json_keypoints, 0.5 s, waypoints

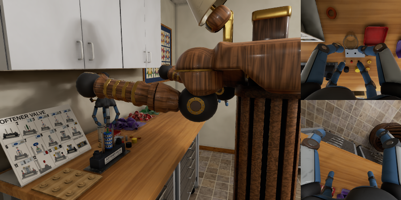R 248 -723 1132, 0 0 -100, 24 97 0, 195, tips 0 -110 179, 109 0 179, 0 109 179, -109 0 179. L 765 -57 1077, -1 0 -100, 77 -63 -1, 66, tips 0 43 179, 43 0 179, 0 -43 179, -43 0 179. Base. Camera -104 876 1411, 50 -85 -15, -87 -50 -3
{"right": {"points": [247.8, -723.3, 1252.4, 221.3, -827.5, 1132.3, 274.0, -618.7, 1132.6], "thumb": [0.0, -109.6, 178.9], "index": [109.4, 0.0, 179.0], "middle": [0.0, 109.4, 179.0], "ring": [-109.4, 0.0, 179.0]}, "left": {"points": [765.9, -57.0, 1197.1, 798.2, -84.2, 1076.8, 731.6, -29.5, 1077.4], "thumb": [0.0, 43.0, 178.9], "index": [43.1, -0.1, 178.6], "middle": [0.2, -42.7, 178.7], "ring": [-43.1, 0.4, 178.8]}, "base": [0.0, 0.0, 0.000]}

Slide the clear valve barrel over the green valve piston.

{"right": {"points": [247.8, -723.3, 1252.5, 221.2, -827.5, 1132.4, 274.0, -618.6, 1132.6]}, "left": {"points": [793.1, -53.5, 1191.3, 826.1, -80.7, 1071.3, 759.6, -26.2, 1071.4], "thumb": [0.0, 43.1, 178.8], "index": [43.2, -0.2, 178.5], "middle": [0.2, -42.2, 178.7], "ring": [-43.2, 0.4, 178.8]}, "base": [0.0, 0.1, 0.000]}
